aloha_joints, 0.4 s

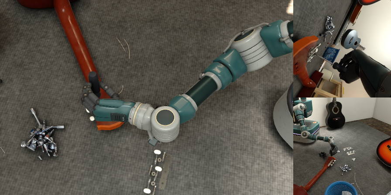R joints 26 29 -22 69 133 69 -173, 603 -495 161, -15 -97 -21, 99 -16 2, 19, tips 5 28 123, 22 61 125, 4 63 126, -12 63 124, -27 63 109. Torso joints 9. Camera 823 -87 1004, -34 -33 -88, -80 60 8
[0.462, 0.502, -0.377, 1.202, 2.320, 1.199, -3.013, 0.19, 0.005, 0.028, 0.123, 0.022, 0.061, 0.125, 0.004, 0.063, 0.126, -0.012, 0.063, 0.124, -0.027, 0.063, 0.109, 0.009]

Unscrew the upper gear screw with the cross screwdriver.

[0.816, 0.296, -0.362, 0.610, 2.195, 1.415, -2.905, 0.03, 0.009, 0.050, 0.117, 0.020, 0.049, 0.121, 0.004, 0.055, 0.123, -0.012, 0.058, 0.122, -0.027, 0.063, 0.109, 0.009]
